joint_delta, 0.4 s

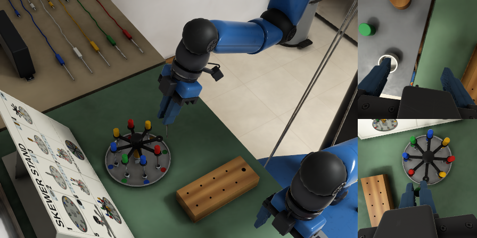R joints -6 14 105 -3 -97 8, 582 -174 176, 37 -2 -93, -5 -100 0, 12. L joints -2 16 96 0 -102 2, 564 200 130, 18 0 -98, 0 -100 0, 94. Torso joints 801. Base. Camera 970 361 954, -40 -50 -77, -80 59 3

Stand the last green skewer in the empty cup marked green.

R524504482504518483488 B500500500
